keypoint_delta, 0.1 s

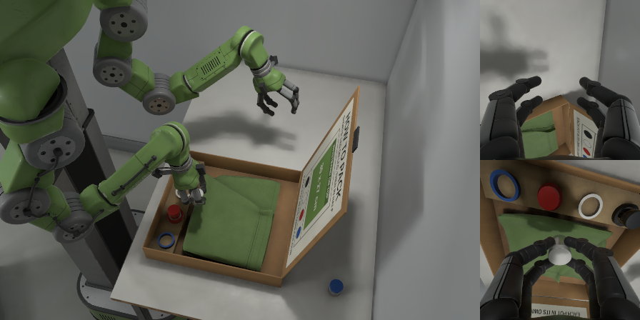R -125 1104 695, 19 98 -1, -1 1 100, 13, tips 19 -15 146, 18 14 146, -18 14 146, -18 -15 146. L 133 1030 969, 45 88 -11, 83 -47 -31, 59, tips 19 38 147, 18 -37 146, -18 -37 147, -18 37 147. Base. Camera 1220, 0 80 60, 100 0 0

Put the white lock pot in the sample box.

R486501520498501511501501485t500510496i500486494m500485494r500514494 L500500500496502501504498499i500500500m500499500r500500500 B500500500
